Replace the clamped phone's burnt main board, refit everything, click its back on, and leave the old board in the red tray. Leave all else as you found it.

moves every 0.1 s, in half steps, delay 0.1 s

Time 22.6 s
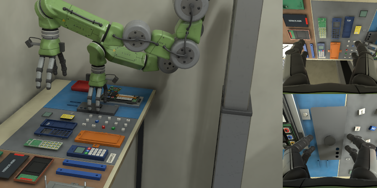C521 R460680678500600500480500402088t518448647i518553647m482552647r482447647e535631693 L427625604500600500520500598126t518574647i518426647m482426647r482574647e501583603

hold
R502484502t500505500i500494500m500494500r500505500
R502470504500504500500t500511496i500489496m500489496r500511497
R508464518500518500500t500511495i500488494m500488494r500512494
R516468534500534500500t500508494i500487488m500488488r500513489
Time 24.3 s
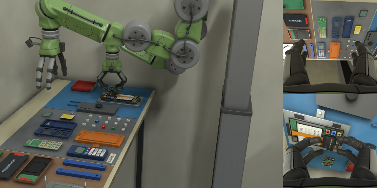C521 R474674709500600499400500500037t518473631i518526631m482526631r482474630e547635701 L427625604500600500520500598126t518574647i518426647m482426647r482574647e501583603

R504512506500524500500
R502504502
hold
hold
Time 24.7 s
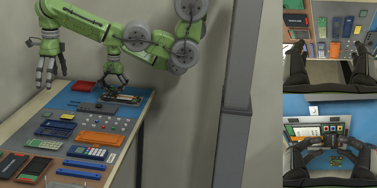C521 R475677711500600500402500520036t518474630i518526631m482526631r482474630e548636701 L427625604500600500520500598126t518574647i518426647m482426647r482574647e501583603

R502512498
R502526498
R502526498
R502516500
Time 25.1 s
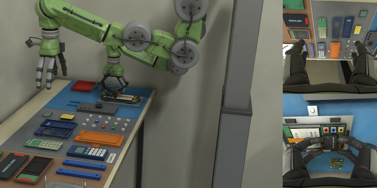C521 R475680711500600500402500520036t518474630i518526631m482526631r482474630e549636701 L427625604500600500520500598126t518574647i518426647m482426647r482574647e501583603

R502508500
hold
hold
Rt500503500i500497500m500498500r500503500
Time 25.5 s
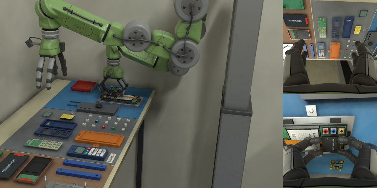C521 R475682711500600500402500519036t518474630i518526630m482526630r482474630e549636701 L427625604500600500520500598126t518574647i518426647m482426647r482574647e501583603

Rt500505500i500495500m500495500r500505500
hold
Rt500499500i500500501m500496500r500499500
Rt500500499i500497499m500498499r500503499
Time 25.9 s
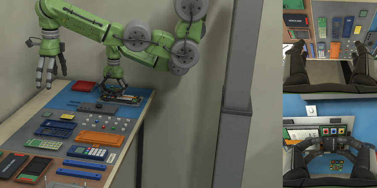C521 R475682711500600500402500519032t518476631i518524631m482524631r482476631e549636701 L427625604500600500520500598126t518574647i518426647m482426647r482574647e501583603

Rt500502498i500494497m500495498r500506497
R504500500i500495498
R504490500t500503499r500506498
R502478500500498500500
R492472500500486500500
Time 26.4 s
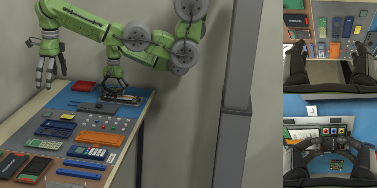C521 R475681711500600500402500519032t518476630i518523630m482523630r482476630e549636701 L426626604500600500520500598126t518574647i518426647m482426647r482574647e501583603

R480474498500470500500
R470482498500452500500
R466490498500442500500
R464494498500432500500
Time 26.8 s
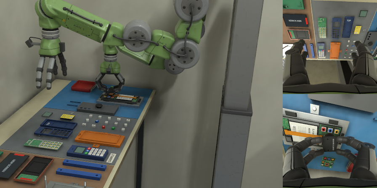C521 R470676710500600500400500494032t518476630i518523630m482523630r482476630e545635702 L427625604500600500520500598126t518574647i518426647m482426647r482574647e501583603

R464496496500426502500
R464498496500422502500
R464498496500422502500
R464498496500422500500
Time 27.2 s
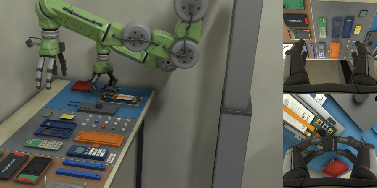C521 R462676710500600500417500444032t518476630i518523630m482523630r482476630e537633702 L427625604500600500520500598126t518574647i518426647m482426647r482574647e501583603

R462500498502424500500
R464504498500430502500
R466510498500436502500
R474518498500448502500
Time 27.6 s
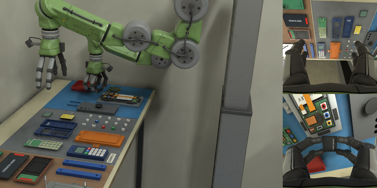C521 R454677709500600500457500410032t518476630i518523630m482523630r482476630e530630702 L426626604500600500520500598126t518574647i518426647m482426647r482574647e501583603

R482526498500460502500
R492536500500478500500
R498538500
R502532500500500502500
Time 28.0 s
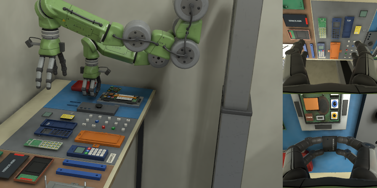C521 R450683709501600500480500402032t518476630i518523630m482523630r482476630e526628703 L427625604500600500520500598126t518574647i518426647m482426647r482574647e501583603

R502520500
R504510500
hold
hold
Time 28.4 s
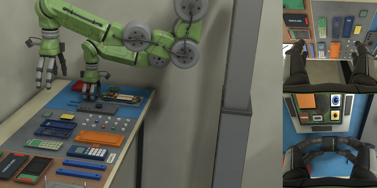C521 R450687709500600500480500402032t518476630i518523630m482523630r482476630e527629702 L427625604500600500520500598126t518574647i518426647m482426647r482574647e501583603

Rt500501499i500498499m500498499r500503499
R502498502t500501500i500499500m500499500r500501500
Rt500499500i500501500m500501500r500499500
Rt500498500i500502500m500502500r500498500
hold
Ri500502500m500502500
R502496500t500504500i500497500m500497500r500503500
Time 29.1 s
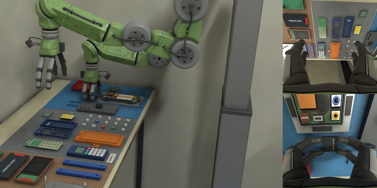C521 R450687709500600500480500402035t518474630i518525630m482525630r482474630e527629702 L427625604500600500520500598126t518574647i518426647m482426647r482574647e501583603

R502482500t500507500i500494500m500495500r500509500
R506464500t500506500i500493500r500510500
R524446498m500495500r500505500
R550440496t500501500i500495500m500495500r500504500
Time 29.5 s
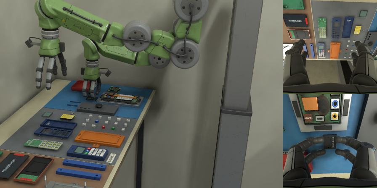C521 R451682709499600500480500402024t518480630i518520630m482521630r482482630e527629702 L426626604500600500520500598126t518574647i518426647m482426647r482574647e501583603

R582456493t500501500m500495500
R606480491t500502500
R614496489t500504500
R610502489t500501499i500497499m500498499r500503499
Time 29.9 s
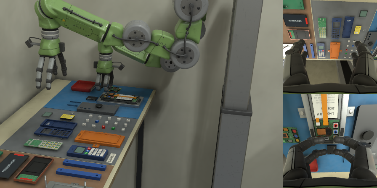C521 R468675707499600500480500402018t518481630i518516630m482516630r482484630e540632701 L427626604500600500520500598126t518574647i518426647m482426647r482574647e501583603

R598506491t500501500i500500501m500500501r500500501
R582512493t500501499i500498499m500498499r500502499
R558524496t500504499i500495498m500494498r500505498
R536534498t500501500i500501500m500501500r500499500
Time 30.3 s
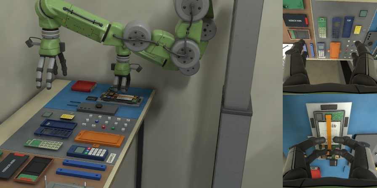C521 R487676706499600500480500402015t518484630i518515630m482515630r482486630e559635700 L427625604500600500520500598126t518574647i518426647m482426647r482574647e501583603

R518532498t500500501i500502501m500502501
R506524500
R502512500
hold
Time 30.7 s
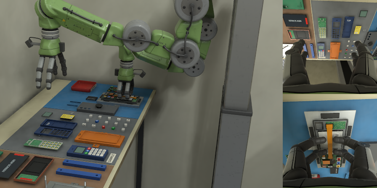C521 R489682705500600500480500402015t518485630i518515630m482515630r482485630e565636699 L427626604500600500520500598126t518574647i518426647m482426647r482574647e501583603

hold
Rt500503500i500498500m500498500r500502500
Rt500505500i500496500m500495500r500505500
hold
Rt500504500i500496500m500495500r500505500
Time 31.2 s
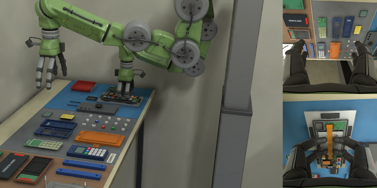C521 R490682705500600500480500402009t518488630i518513630m482513630r482487630e565636699 L427625604500600500520500598126t518574647i518426647m482426647r482574647e501583603

Ri500496500m500498500r500504500
Rt500499500i500499500m500499500r500501500
Rt500500499i500497498m500496498r500503498
Rt500501498i500496497m500495497r500505497
R502500500
R502490500i500496498
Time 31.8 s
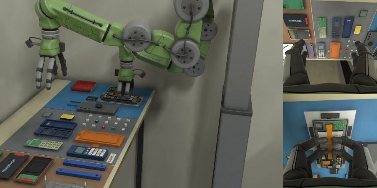C521 R490682705500600500480500402006t518489630i518511630m482511630r482489630e565636699 L427626604500600500520500598126t518574647i518426647m482426647r482574647e501583603

R502476496
R506468478
R512468454
R519478424
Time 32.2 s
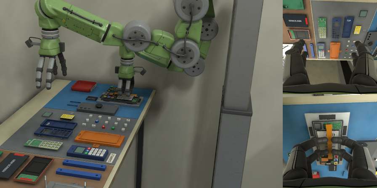C521 R490678702500600500480500402005t518489630i518510630m482511630r482489630e565636699 L427625604500600500520500598126t518574647i518426647m482426647r482574647e501583603

R523490406
R523500400
R521508408
R517522428
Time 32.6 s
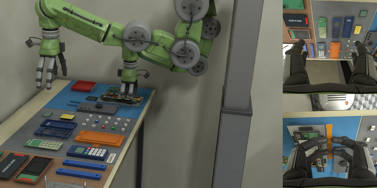C521 R494676683500600501480501402005t518489630i518510630m482511630r482489630e567635700 L427625604500600500520500598126t518574647i518426647m482426647r482574647e501583603

R512536450
R506544474
R504542492
R504534500
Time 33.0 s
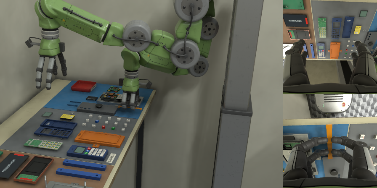C521 R496684674500600501480501402005t518489630i518510630m482511630r482489630e567637700 L427626604500600500520500598126t518574647i518426647m482426647r482574647e501583603

R502522502
R502510500
R502504500
hold
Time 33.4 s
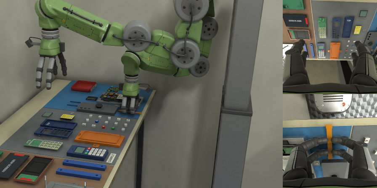C521 R496688674500600500480500402005t518489630i518510630m482511630r482489630e568637701 L427625604500600500520500598126t518574647i518426647m482426647r482574647e501583603

R502500502
Rt500501500i500497499m500497499r500504499
Ri500499500m500499500r500501500
R502498502t500499500i500501500m500501500r500499500
Rt500498500i500502500r500498500
Rt500497500i500503500m500502500r500497500
Rt500497500i500503500m500503500r500497500
Rt500496500i500505500m500505500r500495500
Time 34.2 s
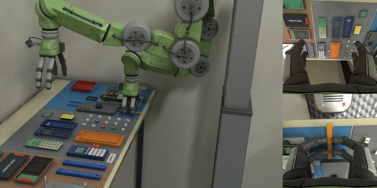C521 R496688674500600500480500402009t518487630i518512630m482512630r482488630e568637701 L427626604500600500520500598126t518574647i518426647m482426647r482574647e501583603

hold
hold
R502484500t500498501i500502501m500503501
R502468502t500493501i500507501m500507501r500493501
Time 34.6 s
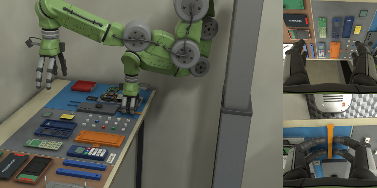C521 R496688674500600500480500402017t518484630i518516630m482516630r482483630e568637701 L427625604500600500520500598126t518574647i518426647m482426647r482574647e501583603

R498448512t500488500i500512500m500513500r500488500
R494438528t500485503i500517504m500517504r500483504
R484452558t500488503
R477476584t500493503i500508503
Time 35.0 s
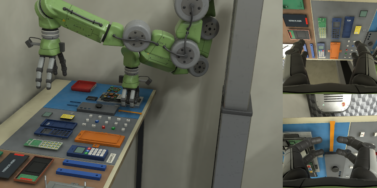C521 R495678677499600500480500402038t518472631i518527631m482527631r482473631e567636700 L427626604500600500520500598126t518574647i518426647m482426647r482574647e501583603

R475492594
R477500592t500499501m500501500
R479508580
R483514566
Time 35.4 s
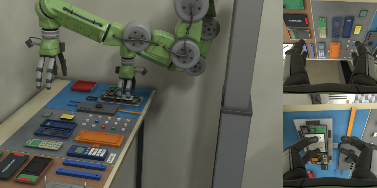C521 R490675695500600499480499402053t518465634i518534634m482535635r482465634e564635699 L427626604500600500520500598126t518574647i518426647m482426647r482574647e501583603

R488524544
R494530524
R500528508
R502520502
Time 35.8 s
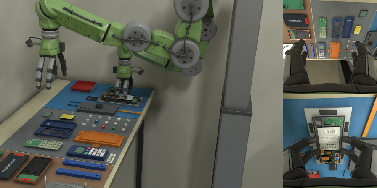C521 R487680705500600499480499402053t518465635i518534634m482535634r482465634e562636699 L427625604500600500520500598126t518574647i518426647m482426647r482574647e501583603

R502510500
hold
hold
hold
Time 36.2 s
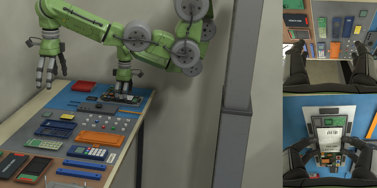C521 R487682705500600500480500402053t518465634i518535634m482535634r482465634e563636699 L427625604500600500520500598126t518574647i518426647m482426647r482574647e501583603

Rt500506496r500505496
hold
Rt500502498
Rt500502501i500492498m500492498r500504501
R502496498
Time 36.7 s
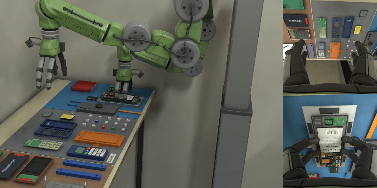C521 R487682705500600500480500402051t518469631i518535634m482535634r482469631e563636699 L427625604500600500520500598126t518574647i518426647m482426647r482574647e501583603

R502484498
R508472512i500494499m500494499
R518466536t500504499r500506498
R529472562t500505498i500494499m500494499r500507498
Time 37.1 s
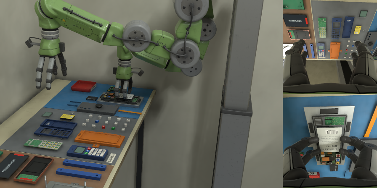C521 R488679706500600500480500402049t518467634i518532633m482532634r482468634e563636699 L426626604500600500520500598126t518574647i518426647m482426647r482574647e501583603

R537484586i500493498m500493498r500508497
R541494598t500506498i500491498m500492498r500509498
R541500598i500490497m500490497r500509497
R537510584t500507498i500489497m500489497r500510497
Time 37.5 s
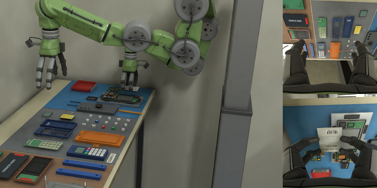C521 R494676722499600499480499402049t518468633i518533634m482533634r482468633e565635699 L427625604500600500520500598126t518574647i518426647m482426647r482574647e501583603

R531524568t500508497i500488496m500488496r500511496
R520534546i500487496m500487496r500512496
R510542520t500509497i500486496m500486496r500513496
R502538504t500510496i500485495m500485495r500514495
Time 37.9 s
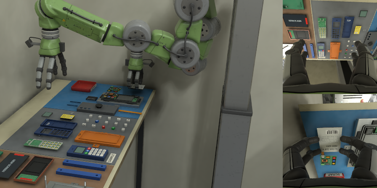C521 R501680736500600499480499402049t518468633i518532634m482532634r482468633e565635698 L427625604500600500520500598126t518574647i518426647m482426647r482574647e501583603

R502530498i500484495m500484495r500515495
R502518498t500511496i500483494m500483494r500516494
Rt500512496i500482494m500482494r500517494
R502502500i500481493r500518493
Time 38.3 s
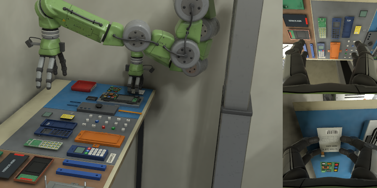C521 R501686737500600500480500402049t518468633i518532634m482532634r482468633e566636698 L427625604500600500520500598126t518574647i518426647m482426647r482574647e501583603

Rt500513495m500481493r500519493
Rt500514494i500479492m500480492r500520492
Rt500507498i500489497m500489497r500511497
R502500500t500500501i500499500m500499500r500500501
Rt500499502i500501502m500501502r500499502
hold
R502496500t500499501
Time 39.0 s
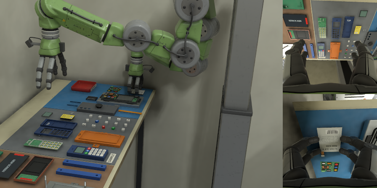C521 R501686737500600500480500402050t518467635i518533634m482533634r482468634e566636698 L427625604500600500520500598126t518574647i518426647m482426647r482574647e501583603

R502488500
R502486500
R502490500t500499500i500501499m500500499r500499499
Rm500501499r500498500
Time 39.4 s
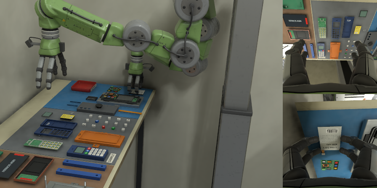C521 R501685737500600500480500402051t518466635i518534636m482534636r482467635e566636698 L427625604500600500520500598126t518574647i518426647m482426647r482574647e501583603

Rt500499500
Rt500499500i500501500
R502492500t500505496i500495496m500496496r500505496
R502478500t500511496i500490496m500490496r500511496
R494464494t500511496i500489496m500489496r500511496
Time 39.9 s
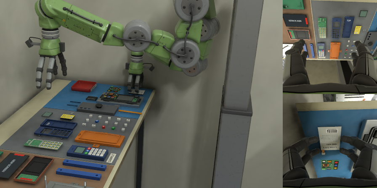C521 R501684737500600500480500402051t518466635i518534634m482534634r482466634e566636698 L427625604500600500520500598126t518574647i518426647m482426647r482574647e501583603

R482456486i500491498m500491498r500509498
R470462476r500506499
R458476466t500504500i500495500m500495500r500505500
R450490460t500506499i500497499m500497499r500503499
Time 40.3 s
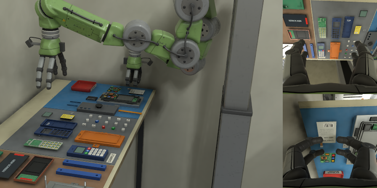C521 R497676734500600500480500402030t518477631i518522630m482523630r482478631e563635699 L427625604500600500520500598126t518574647i518426647m482426647r482574647e501583603

R448496460t500499500i500499500m500499500r500502500
R448498460t500499500i500498500m500498500r500502500
R450498460t500503498i500491497m500491497r500509496
R450498460t500502500i500499501m500499501r500500501
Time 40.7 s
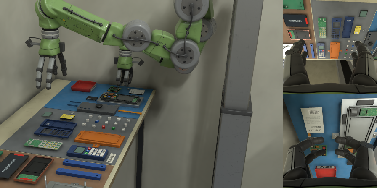C521 R486675726500600500480500402025t518479630i518520630m482520630r482481630e556634702 L426626604500600500520500598126t518574647i518426647m482426647r482574647e501583603

R450498460t500504499i500496499m500496499r500504499
R450502460t500499501i500504502m500504502r500495502
R452508462r500497501
R462516468
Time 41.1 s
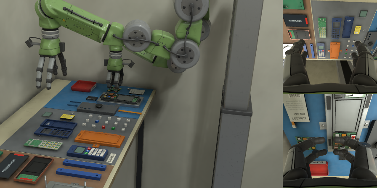C521 R475675718500600500480500402018t518482630i518516629m482516630r482484630e548634703 L427625604500600500520500598126t518574647i518426647m482426647r482574647e501583603

R476524478
R488528490
R498524498
R502516500
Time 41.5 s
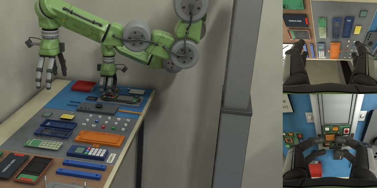C521 R469680713500600500480500402022t518481630i518519631m482519631r482481631e543634702 L426626604500600500520500598126t518574647i518426647m482426647r482574647e501583603

hold
hold
hold
Rt500506500i500495500m500495500r500505500
hold
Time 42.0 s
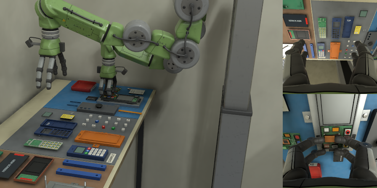C521 R469682713500600500480500402022t518481630i518519631m482519631r482481631e544634702 L427625604500600500520500598126t518574647i518426647m482426647r482574647e501583603

Ri500495500m500495500r500505500
Rt500499500i500500499m500495500r500505500
Rm500495500r500505500
Rm500495500r500505500
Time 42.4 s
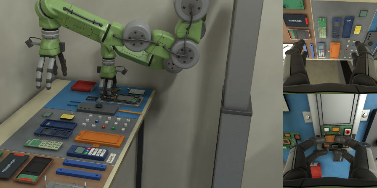C521 R469682713500600500480500402018t518484631i518518632m482514631r482486631e544634702 L427625604500600500520500598126t518574647i518426647m482426647r482574647e501583603

Rm500495500r500505500
Rm500495500r500505500
Rm500495500r500505500
Rt500504499i500497499m500498498r500502498
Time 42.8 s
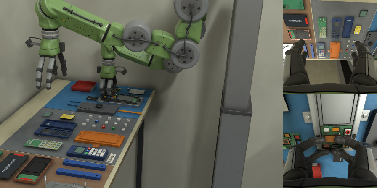C521 R469682713500600500480500402019t518483631i518518630m482508631r482492631e544634702 L427626604500600500520500598126t518574647i518426647m482426647r482574647e501583603

Rt500506498i500494498m500495497r500505497
Ri500493498m500495496r500505496
R502494500
R502482500
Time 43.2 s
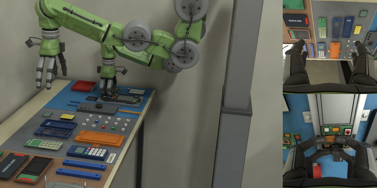C521 R469682713500600500480500402018t518484631i518518631m482506630r482494630e544634702 L427625604500600500520500598126t518574647i518426647m482426647r482574647e501583603

R492472508m500496498r500504498
R476468524
R458474542
R444488554
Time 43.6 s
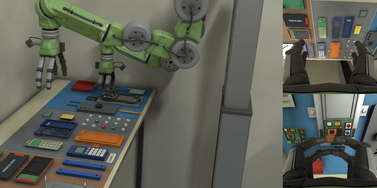C521 R465677716500600500480500402018t518484631i518518631m482506630r482494630e541633703 L427625604500600500520500598126t518574647i518426647m482426647r482574647e501583603

R444508552
R456528540
R476540524
R492542510
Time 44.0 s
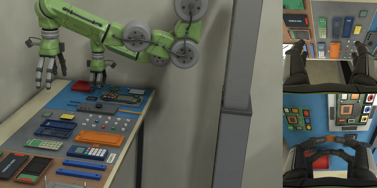C521 R455680726501600500480500402018t518484631i518518631m482506630r482494630e530629708 L426626604500600500520500598126t518574647i518426647m482426647r482574647e501583603

R502536500
R504528498
R502516498
hold
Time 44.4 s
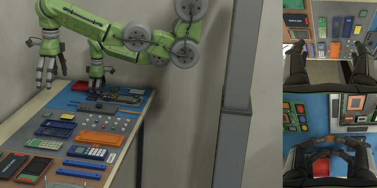C521 R454687726500600500480500402018t518484631i518518631m482506630r482494630e529629708 L427625604500600500520500598126t518574647i518426647m482426647r482574647e501583603

R502502500
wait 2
R502500500t500502499i500496498m500498499r500502499
Rt500500501i500499500m500499500r500501500
Rt500499500i500501500m500501500r500499500
Rt500498500i500502500m500502500r500498500
Rt500497500i500503500m500503500r500497500
Rt500496500i500504500m500503500r500497500
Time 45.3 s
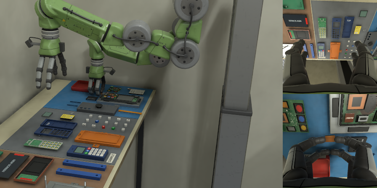C521 R454688726500600500480500402020t518483631i518519631m482508630r482492630e529629708 L427626604500600500520500598126t518574647i518426647m482426647r482574647e501583603

Ri500505500m500510500r500490500
R502488500t500504499i500497499m500505500r500495500
R502470500t500506499i500494499
R510452490i500492499
